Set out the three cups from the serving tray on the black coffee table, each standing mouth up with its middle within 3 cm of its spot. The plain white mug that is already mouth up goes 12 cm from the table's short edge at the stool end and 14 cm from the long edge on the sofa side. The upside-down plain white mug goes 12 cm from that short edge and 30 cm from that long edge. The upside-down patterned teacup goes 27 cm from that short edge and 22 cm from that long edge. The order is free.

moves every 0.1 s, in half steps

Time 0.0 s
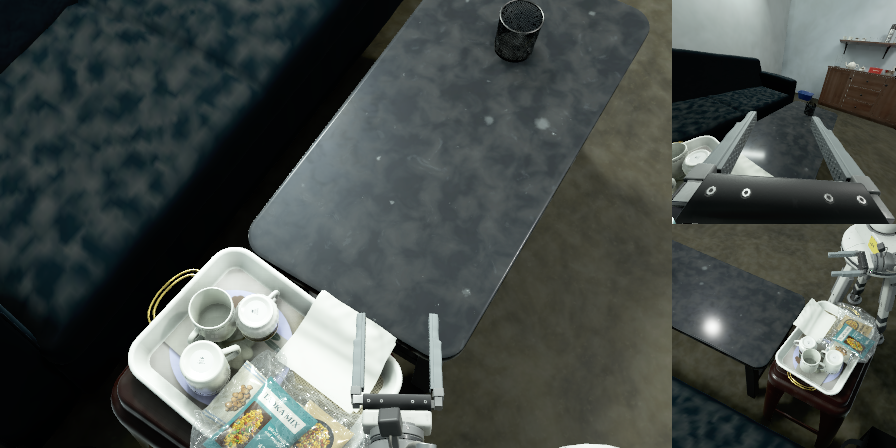C563 R518735339504507600600494496080e514645267

hold
R496502502496500506500
R491506504493502517500
R481512511485506534500
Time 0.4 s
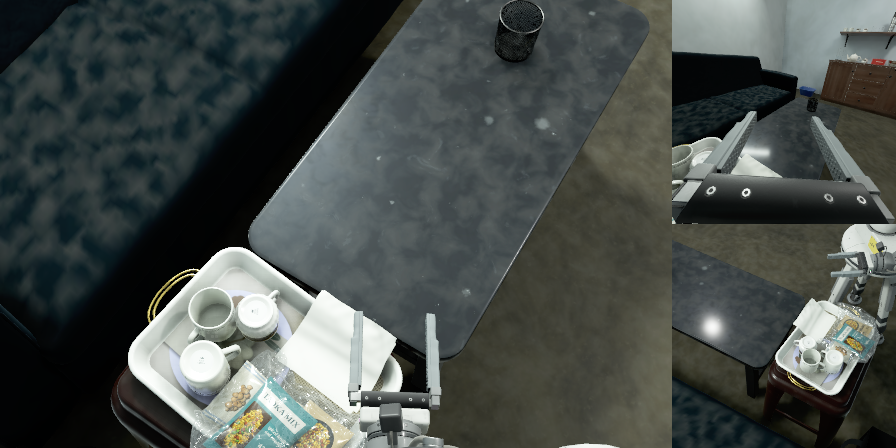C563 R516736340504511599600503495080e515644268

R471518518477510553500
R464520522471516568500
R460524522468522576500
R456526524465526579500
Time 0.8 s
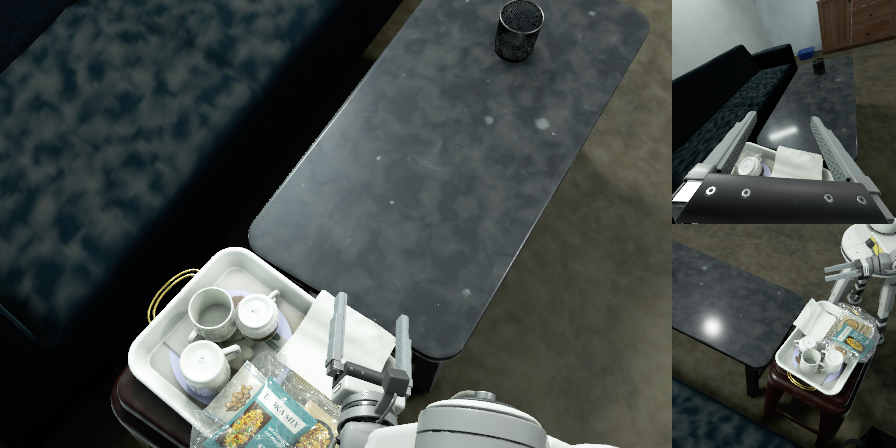C563 R508740345506534594585548477080e523637275

R456526524464530577500
R458522523466532572500
R459522520469534569500
R458522518468540567500
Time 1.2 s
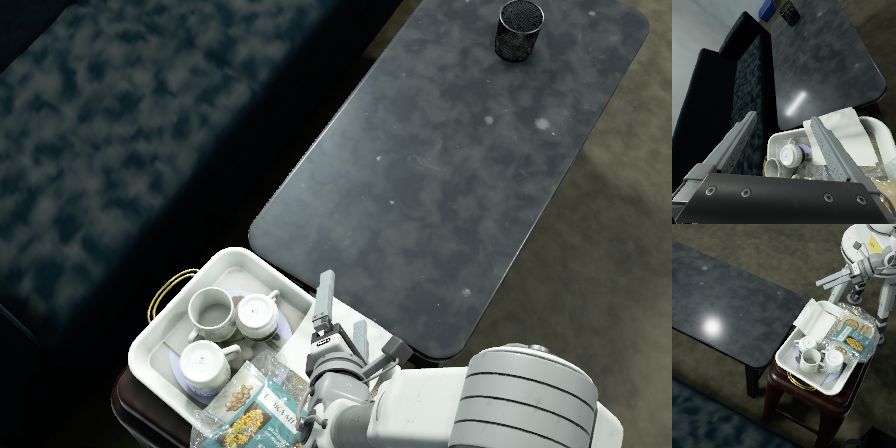C563 R500745349503558582542573447080e531632282

R459524520465544566500
R457524521465546566500
R459522520466548563500
R458522518464552560500
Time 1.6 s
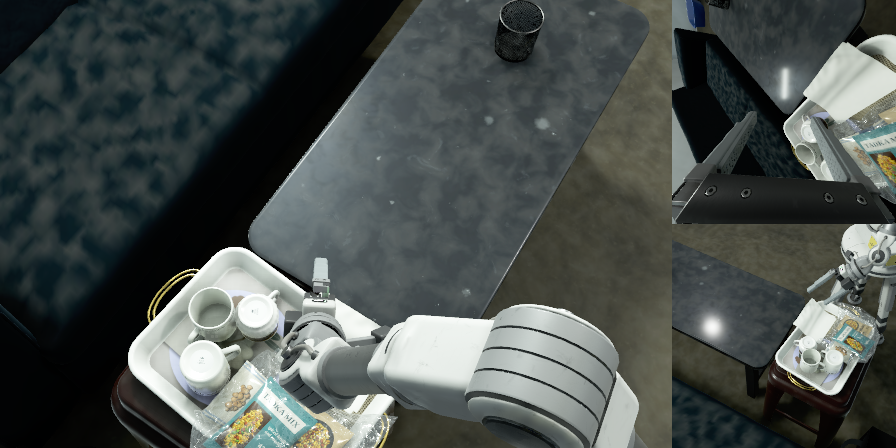C563 R491750354498576565485564424080e535631289

R459522520463554556500
R459524520462556554500
R460522519461558552500
R460520517459560549500
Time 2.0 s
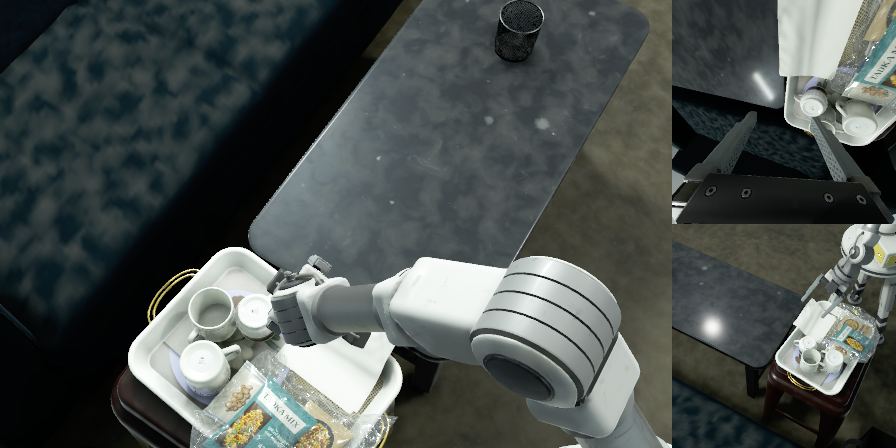C563 R482755358488589544434526430080e537633299

R462520518459558544500
R463520516457558539500
R461520517452560539500
R461518517450560535500
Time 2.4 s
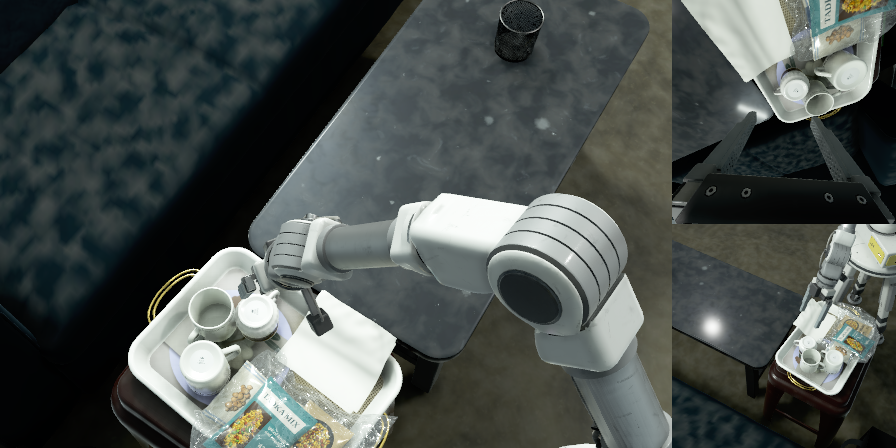C563 R474759362476594522408485464080e543639315

R465518515449560532500
R464520513445560529500
R463518511442560528500
R463518511440560523500
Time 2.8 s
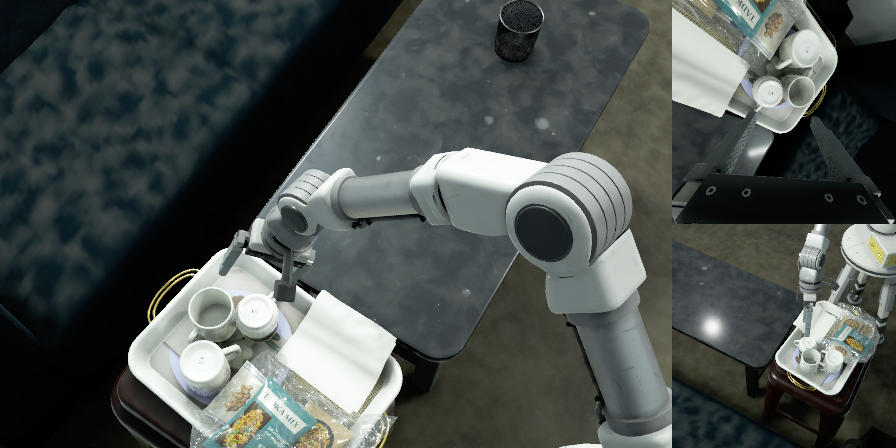C563 R466762365461592498409462517080e550650332

R467518509438556519500
R467522505435556516500
R470522501433556513500
R473520495433550508500e519582549
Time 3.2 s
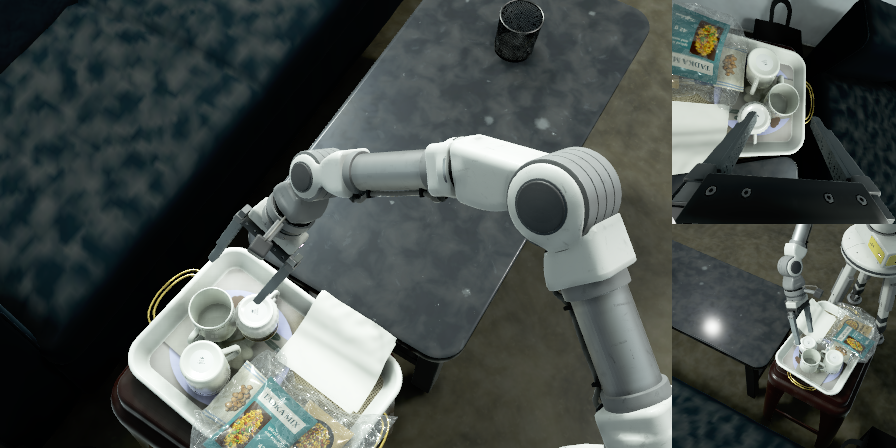C563 R460767365447581475431475567080e554665344

R480520492436544505500
R487516491448534503500
R492508493467522501500
R496504497483510502500
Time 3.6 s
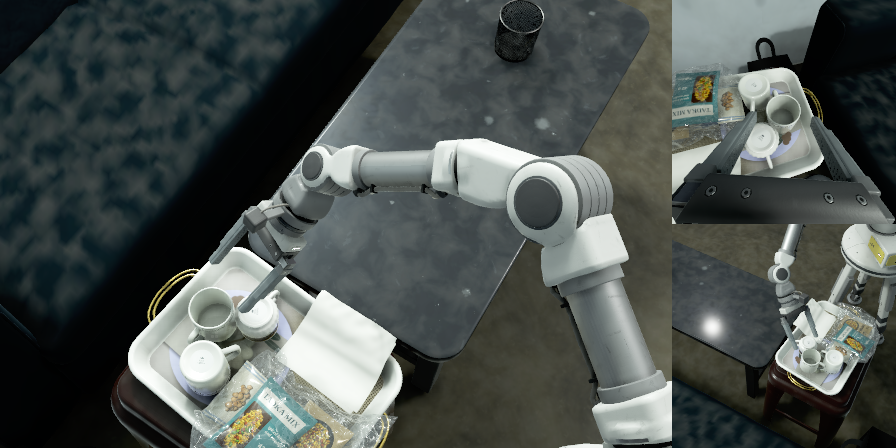C563 R457769364439570463448499585080e557677350

R499502498
hold
R500500500500500500500
hold
R499504498501500497500
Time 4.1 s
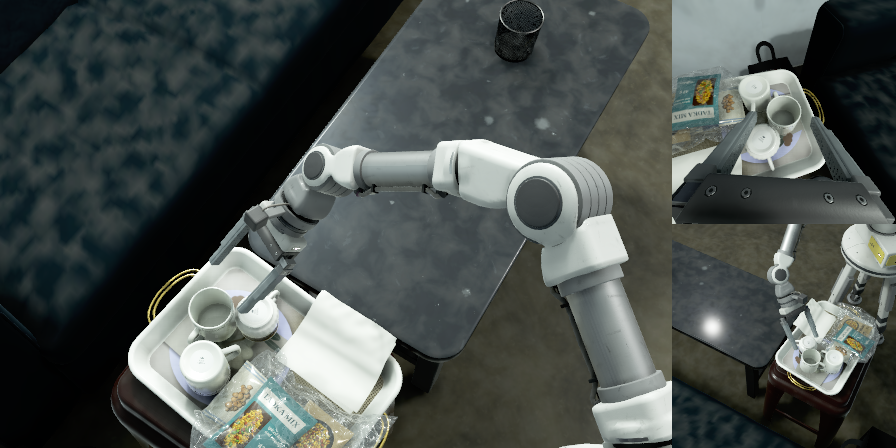C563 R457770364438569462448500585080e557679351

R494512496504500494500
R485526492506500490500
R476544487509500487500
R471558481509500487500
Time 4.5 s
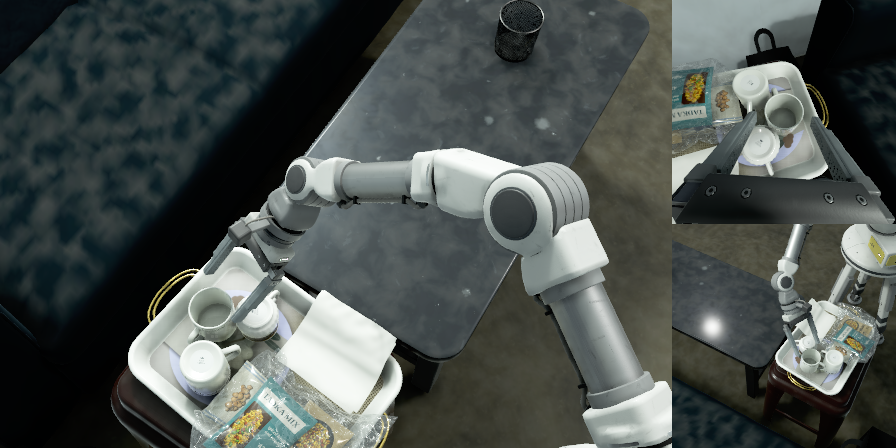C563 R453776362444575466448500585080e551679349

R471558481506500490500
R475548485
R481536489
R487524491
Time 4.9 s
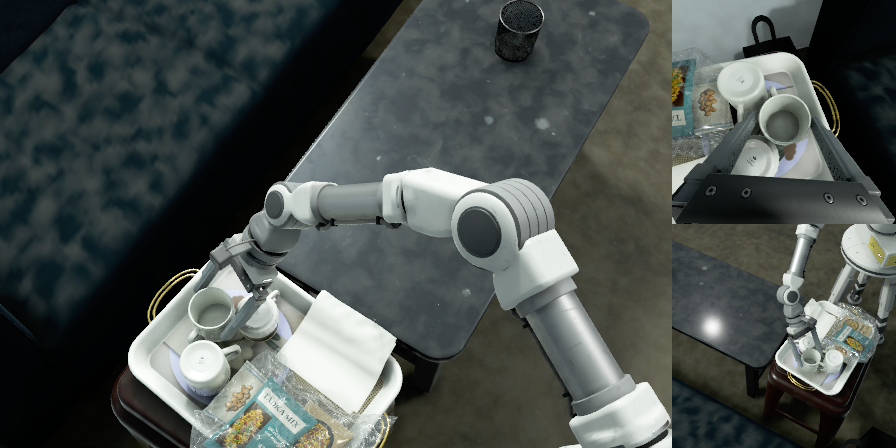C563 R448786359446577467448500585080e543685347

R493512495
hold
hold
R500498500500500500460
R500498500500500500460
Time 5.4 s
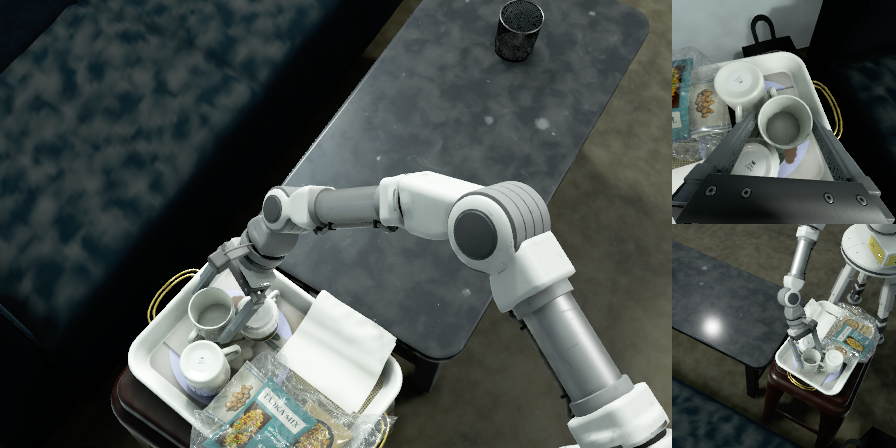C563 R448787358446577467448500585077e542686347

R500500500500500500460
R500500500500500500460
R500496500500500500490
R500480500500500500490
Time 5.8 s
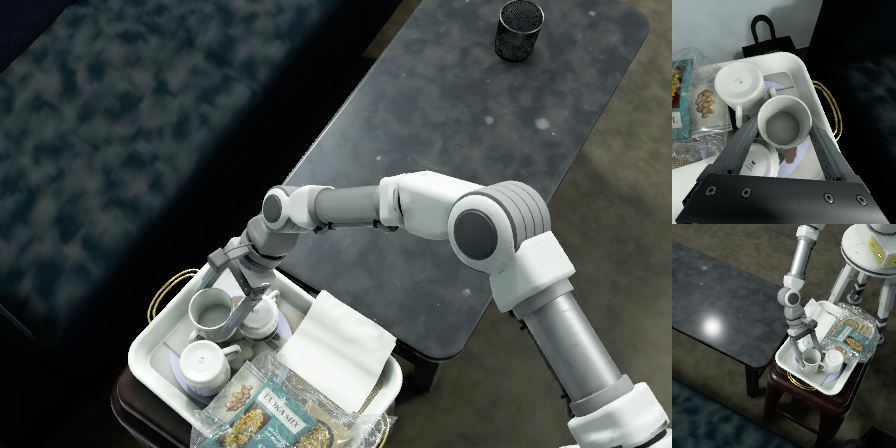C563 R448787358446578467448500585067e542686347

R498460501500500500490
R500444500
R500440500
R501452502
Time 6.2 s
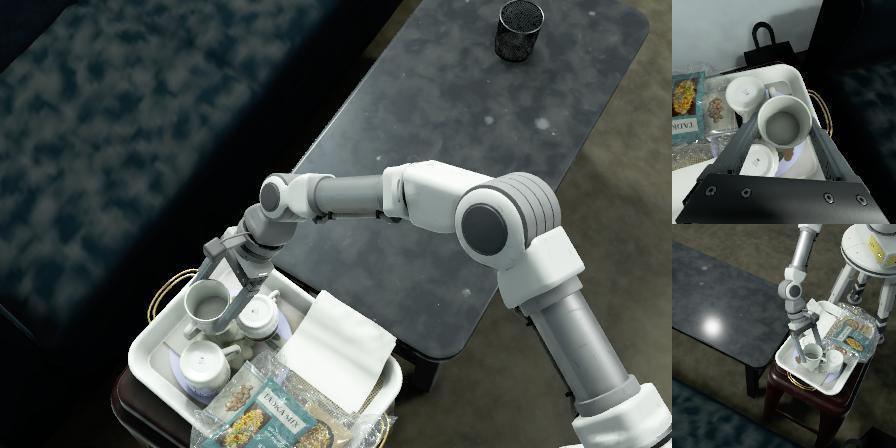C563 R448776359446578467448500585066e544678345

R500468500
hold
R500494500
hold
hold
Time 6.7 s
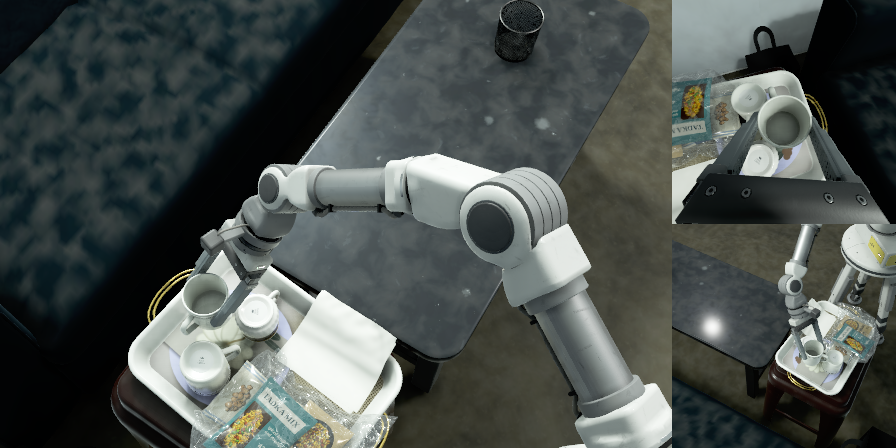C563 R448772359446578467448500585066e544676344

R501496502
R508484507500502500500
R517468516500506500500
R534448537501518502500
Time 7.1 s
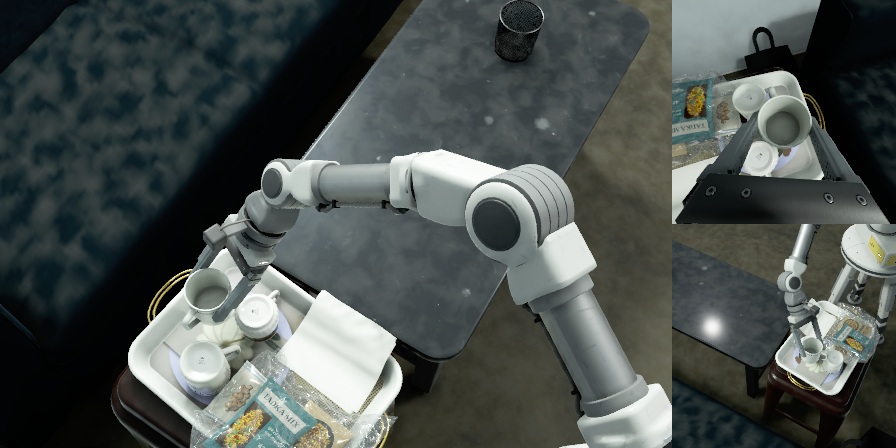C563 R449769360446578468450500586066e546673344

R552440557498530501500
R573462576498538501500e572454505
R581502585500542500500e571478514
R586530589500546500500
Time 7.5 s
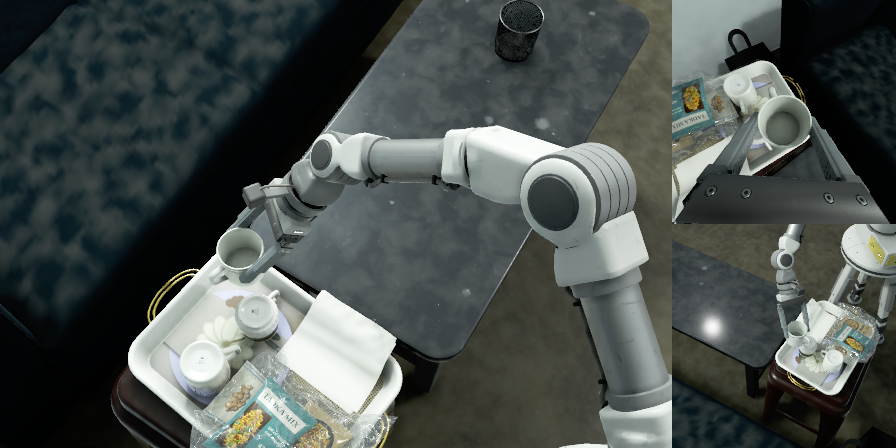C563 R463762375439577483474500596066e559664345

R582542587500546500500
R584548586500546500500
R585550588500546500500
R581554583500544500500
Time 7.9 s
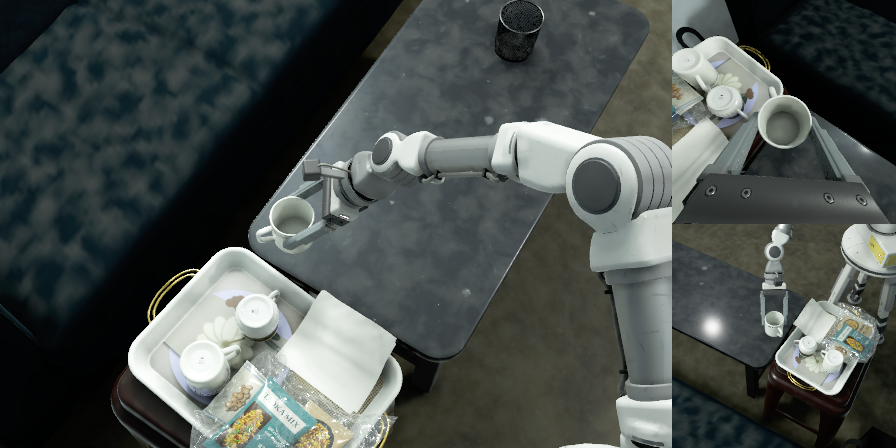C563 R481772393436577504507500600066e571666349

R576560579500544500500
R562568563500540500500
R548574548502534499500
R531572532502522499500
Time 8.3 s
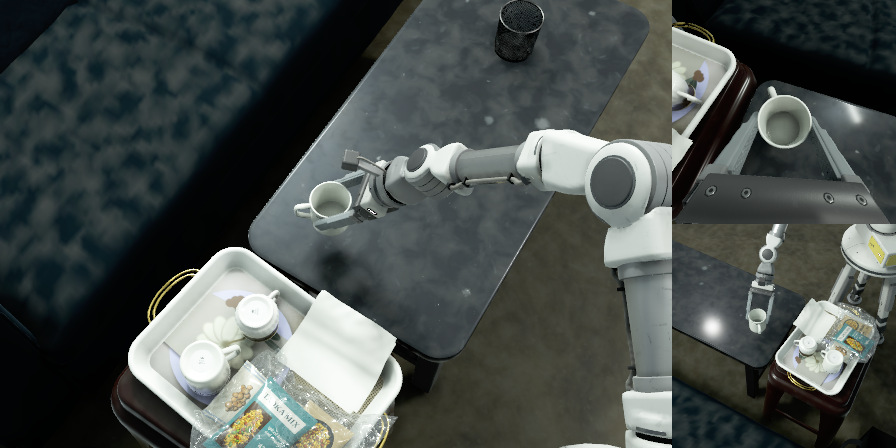C563 R495786407440577522535500594066e578676354

R520566519500512500500
R509552509501506502500
R504538503
R501522502500500500500
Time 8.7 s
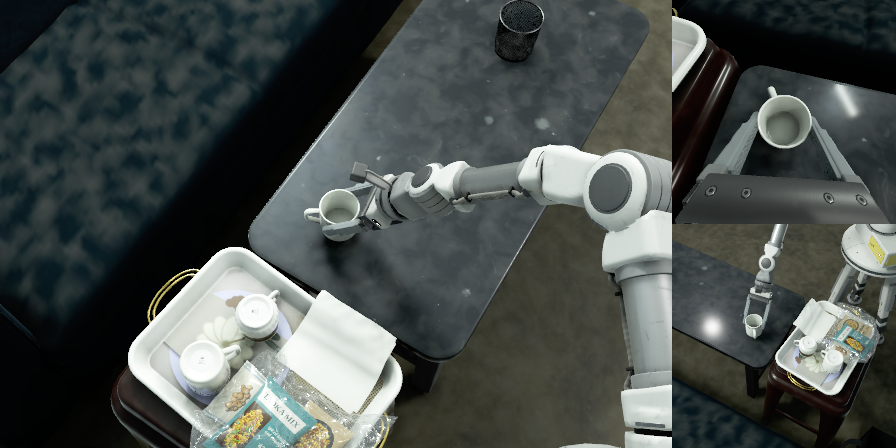C563 R497798409441577526541500591066e581687357

R501512502
hold
hold
hold
R499500498
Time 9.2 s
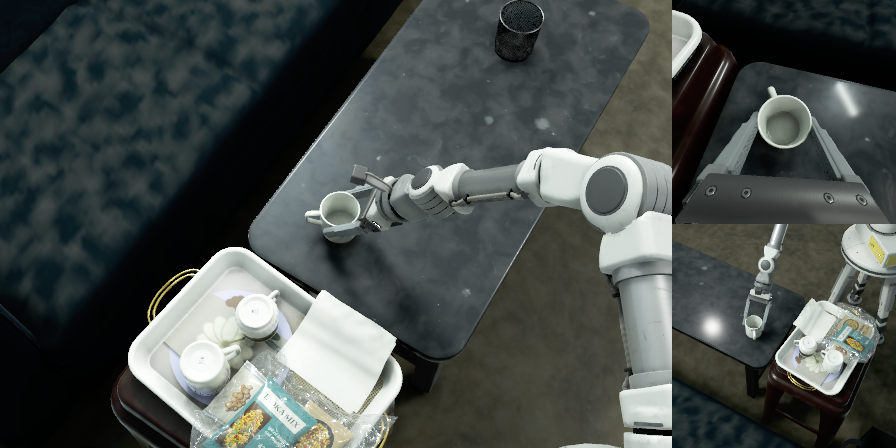C563 R497799410441577526541500591066e581688357

R499504498
R500506500
R501508502
R500508500
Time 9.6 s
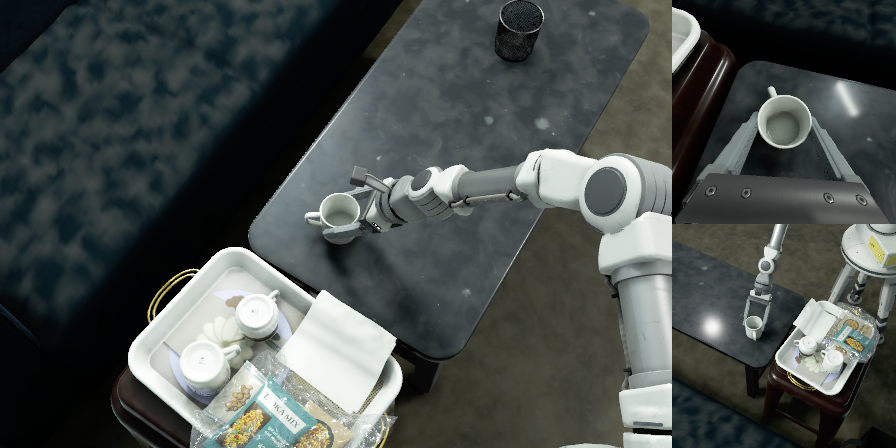C563 R497801410441577526540500591066e581689357

R500500500
hold
hold
hold
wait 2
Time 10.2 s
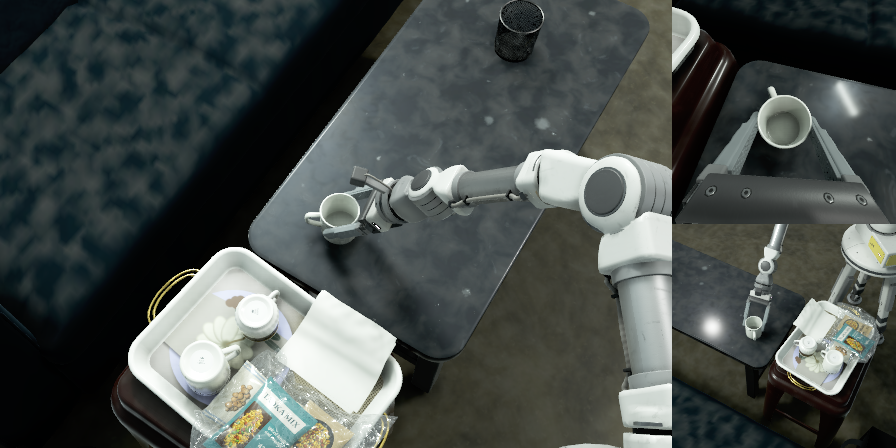C563 R497801410441577526540500591066e580689357

R500500500500500500513
hold
hold
R511482495
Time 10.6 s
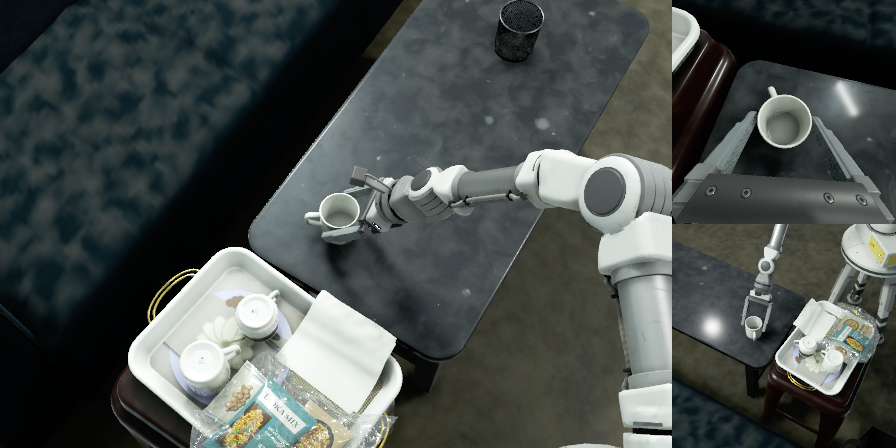C563 R497801410441577526540500591079e580689357

R525454488
R532426475501492502500
R527412456499478503500
R504414436498460505500
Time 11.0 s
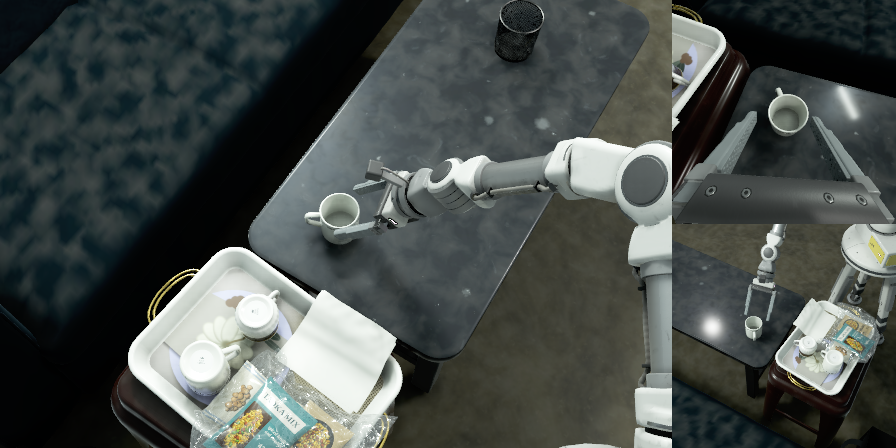C563 R503787404439576522534500594079e588677354

R470426419499442507500
R443444410498430510500
R428456411498428510500
R420466410497426508500
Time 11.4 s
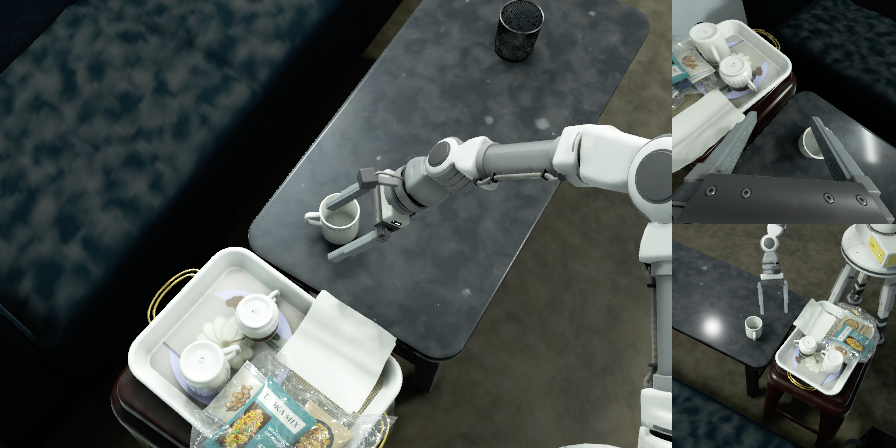C563 R493774387431572492489501599079e586671352

R420472410497428508500
R424482412497432508500e434538510
R427494420498438510500
R443512439499456507500
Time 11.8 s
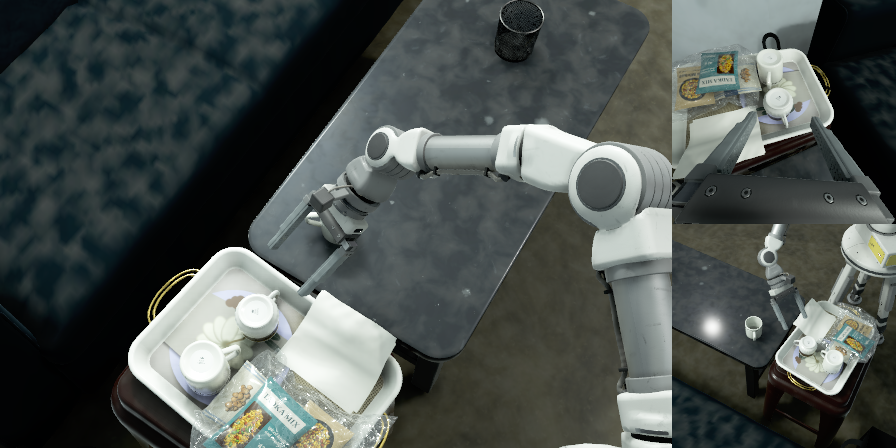C563 R477770369440568458443500582079e572678354

R465526464499480503500
R483524484
R495514494500500500500
hold
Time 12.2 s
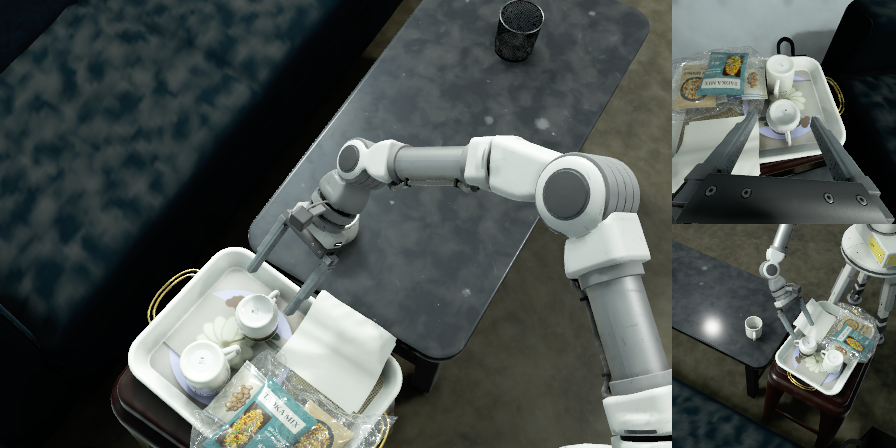C563 R472774364443567453436500577079e566683354

R501500502
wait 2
R498502501
R494512496
R489526492
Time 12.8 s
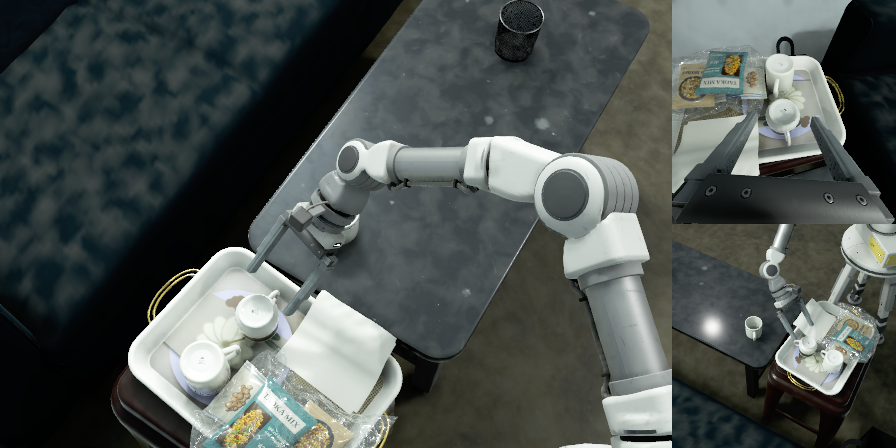C563 R472775364443567453436500577079e566684354

R484544486
R477556480
R473556477
R476548478
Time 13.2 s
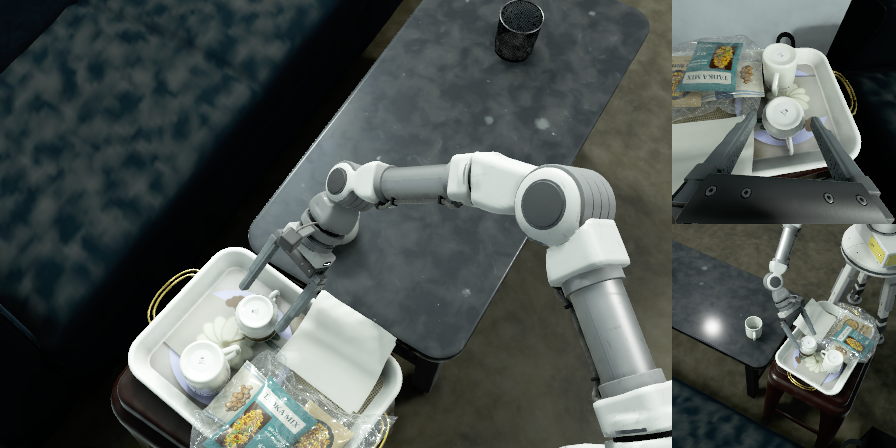C563 R467786360443567453436500577079e561691355

R481534483
R487522491500500500500
R493512495
hold
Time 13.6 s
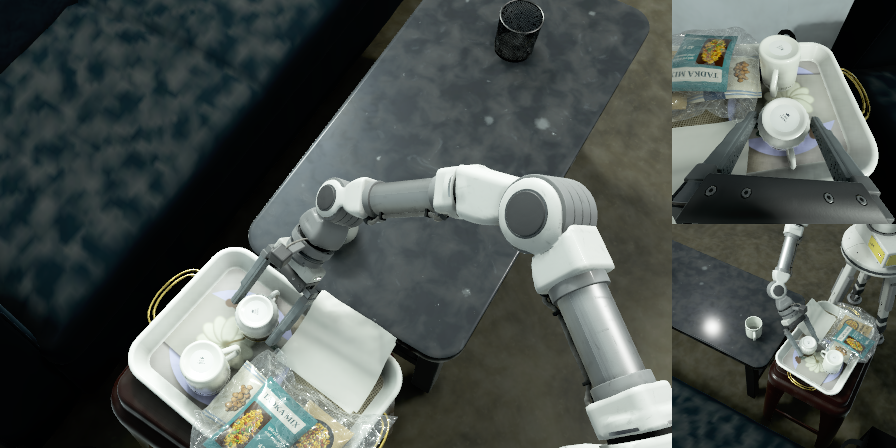C563 R464791357443567452436500577079e558695355

hold
R500500500500500500460
R500500500500500500460
R500500500500500500460
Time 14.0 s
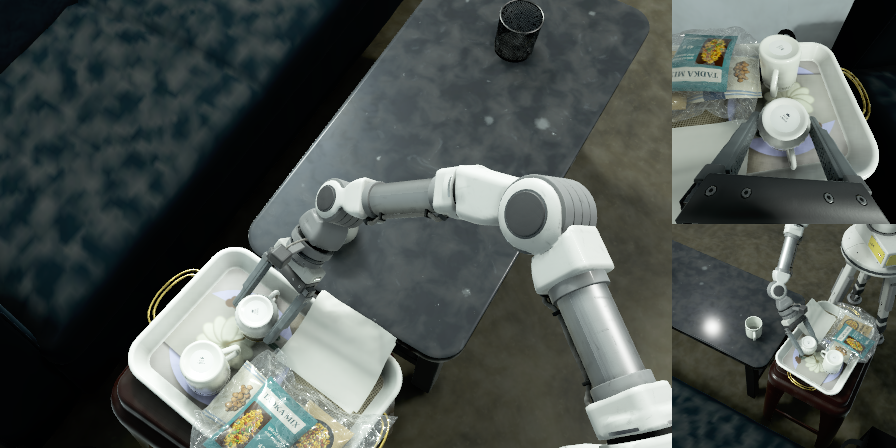C563 R464791357443567452436500577069e558695355

R500500500500500500490
R500496500500500500490
R502480499500500500490
R503460501
R506444504
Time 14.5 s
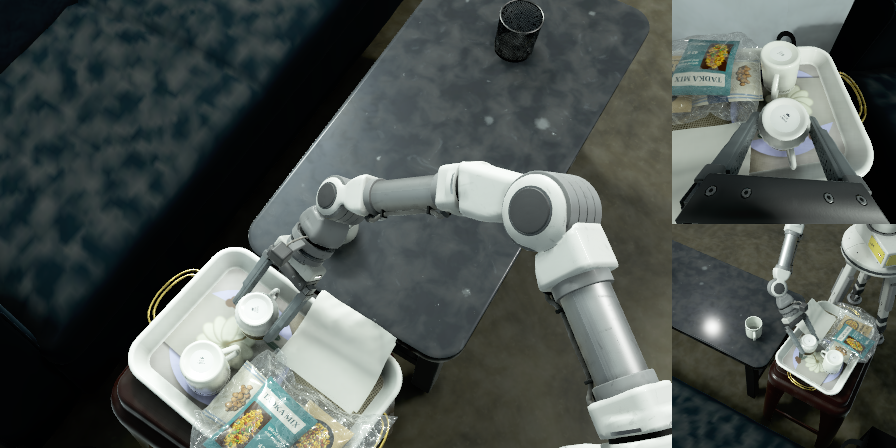C563 R465787357443567453436500577069e559692354

R513440505
R516452506
R513468505
R508484503
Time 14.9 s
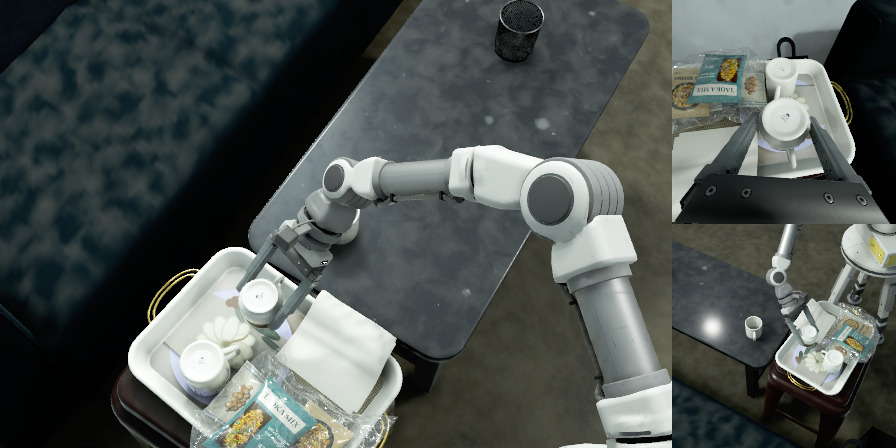C563 R467777358443567453436500577069e563684354

R503494501
hold
hold
hold
R515496508501500497500e514498502
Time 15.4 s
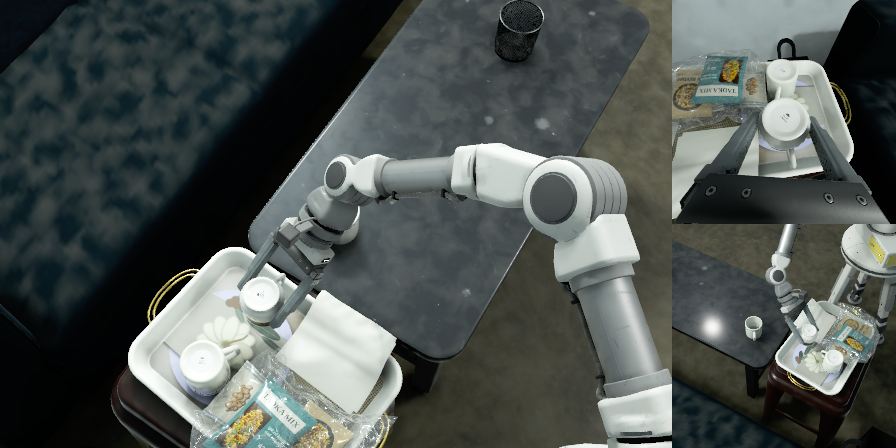C563 R468777359443567452436500577069e563683354

R535494516503502492500e520482499
R558494527507508479500
R573496536514516464500
R583496542517520454500
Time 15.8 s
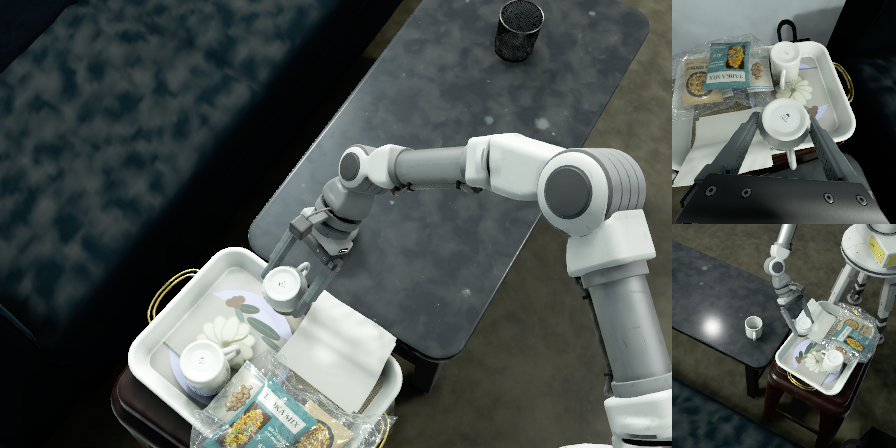C563 R479776364451577460441505581069e565674351

R585496543519520448500
R587496542520522446500
R587494542520522446500
R589494541520522446500
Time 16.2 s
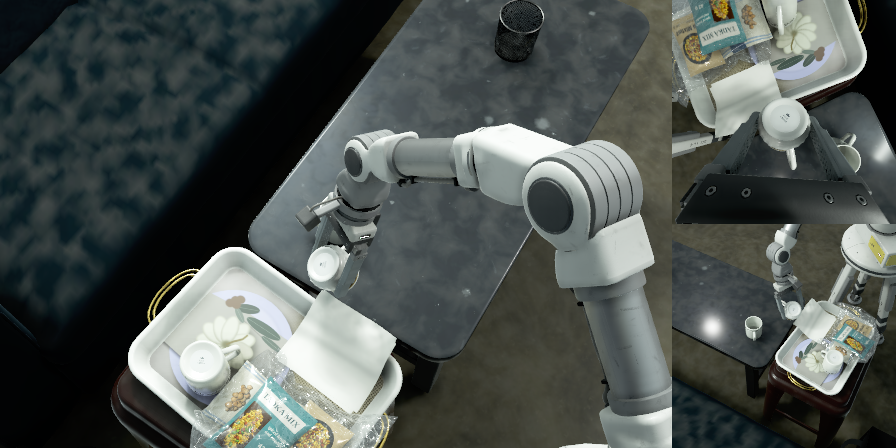C563 R497775372479595477458512590069e555658341

R589496541520522446500
R589502541520522446500e439496465
R586510540520522446500e436514473
R580528537521522443500e427538482
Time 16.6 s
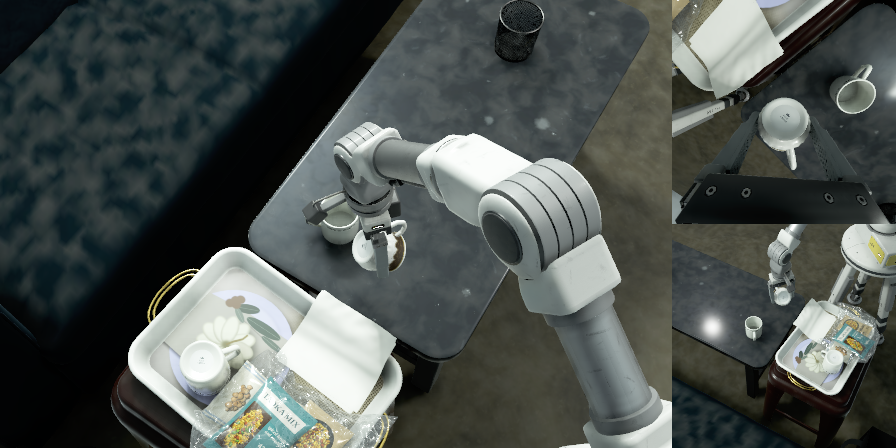C563 R515775381514599491478512597069e543656333

R571544532521522443500
R555560522520522446500
R541568516519520448500
R529572510518518451500
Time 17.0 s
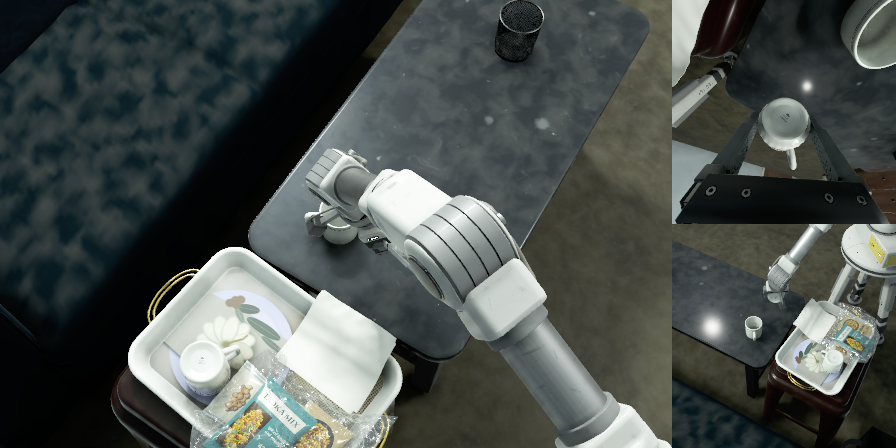C563 R528786386550587499497503600069e527673332

R523572507517516458500
R515566504511510472500
R511558504506504486500
R508546503
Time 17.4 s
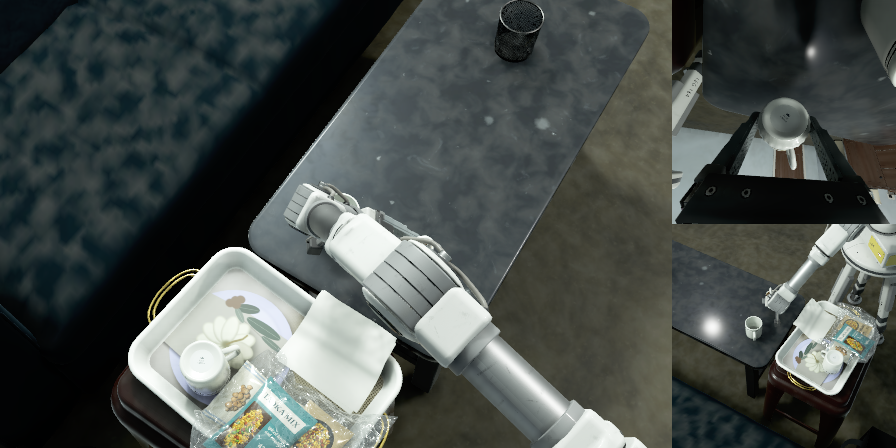C563 R531800387567574501506494600069e519695332

R503536501
R500520500
R500512500500500500510
R500504500500500500505
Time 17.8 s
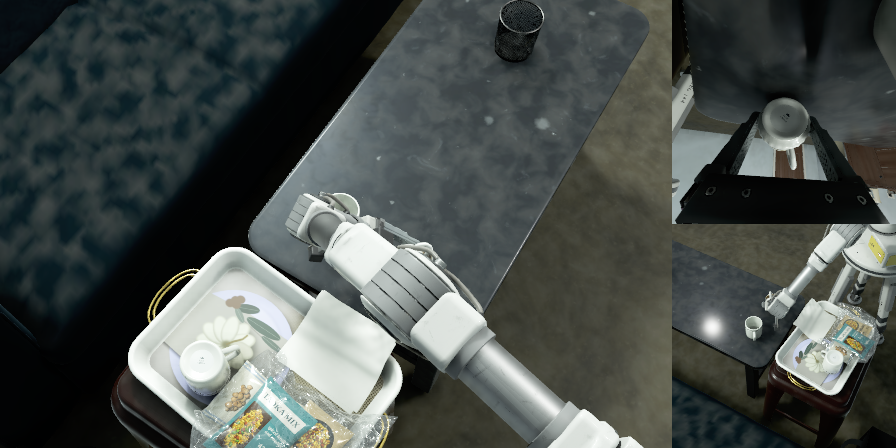C563 R532805387568573501505493600070e519700332

R500502500
hold
R500500500499500503500
R500500500500500509500
